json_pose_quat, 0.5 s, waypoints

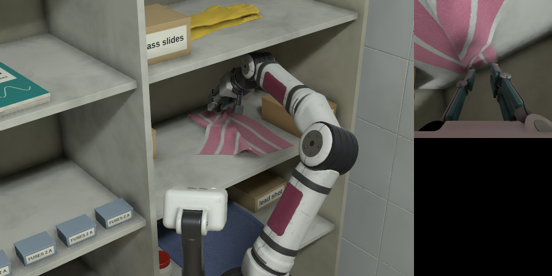R 792 -313 1196, 71 -8 -69, 40 86 32, 31. Camera -438 728 1953, 68 -55 -48, -63 -77 -1
{"arm": {"position": [0.792, -0.313, 1.196], "rotation": [0.385, 0.257, 0.884, 0.066], "gripper": 0.031}}

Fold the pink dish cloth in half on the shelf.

{"arm": {"position": [0.711, -0.199, 1.173], "rotation": [0.308, 0.419, 0.853, -0.054], "gripper": 0.035}}
